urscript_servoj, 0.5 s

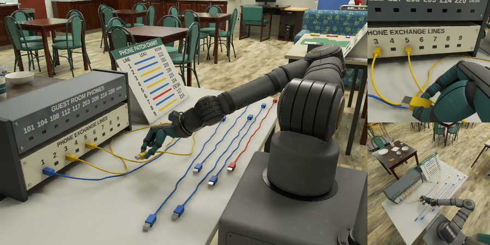R joints 99 81 71 138 30 -32 -58, 462 -54 881, 38 56 -74, 83 -56 0, 5, tips 13 26 104, 13 50 106, 6 37 53. Torso joints 569. Base. Camera 39 632 1312, 38 -84 -39, -91 -41 0
servoj([1.7342, 1.4207, 1.2361, 2.4033, 0.5291, -0.5547, -1.0098])
rq_move(240)
set_thumb([0.013, 0.026, 0.104])
set_index([0.013, 0.050, 0.106])
set_middle([0.006, 0.037, 0.053])
set_torso([0.569])
set_base([0.000, 0.000, 0.0000])

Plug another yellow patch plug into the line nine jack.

servoj([1.6557, 1.5488, 1.3053, 2.2974, 0.4743, -0.9347, -0.8055])
rq_move(255)
set_thumb([0.014, 0.035, 0.101])
set_index([0.014, 0.041, 0.103])
set_torso([0.573])
